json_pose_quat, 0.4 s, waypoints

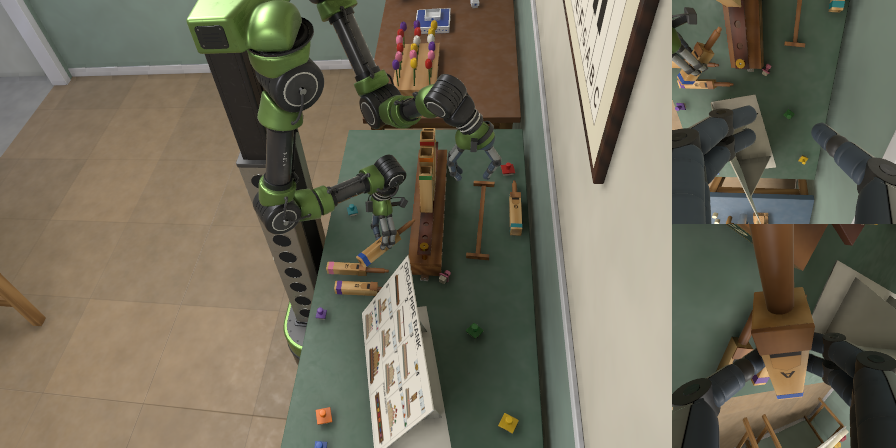R 227 -173 123, 6 -58 -81, 56 -65 51, 25, tips 0 -20 143, 12 22 146, -12 22 146. L 480 -185 438, -1 -6 -100, 100 -6 -1, 49, tips 0 34 146, 12 -32 146, -12 -33 146. Base. Camera 458 -1216 1481, -22 62 -76, 98 16 -14
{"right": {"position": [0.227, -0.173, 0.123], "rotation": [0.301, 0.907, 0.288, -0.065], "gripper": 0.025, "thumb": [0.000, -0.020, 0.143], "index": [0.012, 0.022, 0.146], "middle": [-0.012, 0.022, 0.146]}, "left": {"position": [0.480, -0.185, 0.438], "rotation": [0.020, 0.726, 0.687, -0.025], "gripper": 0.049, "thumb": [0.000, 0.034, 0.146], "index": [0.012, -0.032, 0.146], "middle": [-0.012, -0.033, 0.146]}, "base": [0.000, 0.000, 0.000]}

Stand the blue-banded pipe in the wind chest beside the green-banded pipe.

{"right": {"position": [0.291, -0.201, 0.160], "rotation": [0.481, 0.774, 0.410, 0.027], "gripper": 0.011, "thumb": [0.000, 0.007, 0.130], "index": [0.012, -0.003, 0.136], "middle": [-0.012, -0.002, 0.137]}, "left": {"position": [0.480, -0.186, 0.438], "rotation": [0.022, 0.724, 0.689, -0.030], "thumb": [0.000, 0.033, 0.145], "index": [0.012, -0.033, 0.146]}}
